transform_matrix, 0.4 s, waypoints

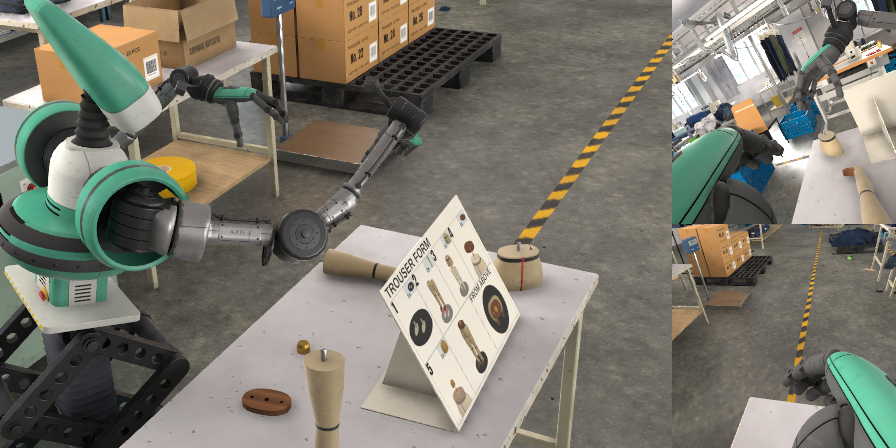R 664 -102 322, -24 59 -77, 92 39 2, 84, tips 15 -3 124, 21 96 126, 4 96 125, -13 96 122, -27 93 108. L 511 160 322, 23 -48 -84, -70 52 -49, 96, tips 15 12 123, 21 -106 124, 4 -106 125, -13 -107 122, -28 -104 102. Base. Camera -401 -1669 1103, 46 76 -45, 85 -53 -3
right matrix: -0.315 0.919 -0.237 0.664 0.703 0.394 0.592 -0.102 0.637 0.020 -0.770 0.322; gripper: 0.084; thumb: 0.015 -0.003 0.124; index: 0.021 0.096 0.126; middle: 0.004 0.096 0.125; ring: -0.013 0.096 0.122; little: -0.027 0.093 0.108
left matrix: -0.678 -0.696 0.235 0.511 -0.703 0.521 -0.484 0.160 0.215 -0.494 -0.843 0.322; gripper: 0.096; thumb: 0.015 0.012 0.123; index: 0.021 -0.106 0.124; middle: 0.004 -0.106 0.125; ring: -0.013 -0.107 0.122; little: -0.028 -0.104 0.102
base: 0.000 0.000 0.000

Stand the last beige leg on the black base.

right matrix: -0.519 0.849 -0.100 0.626 0.829 0.528 0.183 -0.066 0.209 0.012 -0.978 0.207; ring: -0.013 0.097 0.122; little: -0.028 0.097 0.106
base: 0.000 0.000 0.001
